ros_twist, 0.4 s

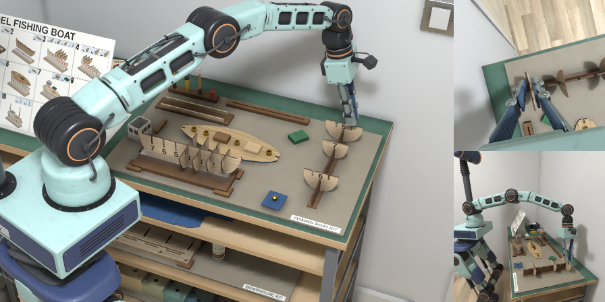R 726 -235 902, 8 -26 -96, -95 -31 0, 16. Camera -630 -931 2017, 60 49 -64, 64 -77 0

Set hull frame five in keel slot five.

twist: {linear: {x: 0.006, y: -0.004, z: -0.072}, angular: {x: 0.00, y: -0.01, z: -0.03}}
gripper: {position: 0.016}
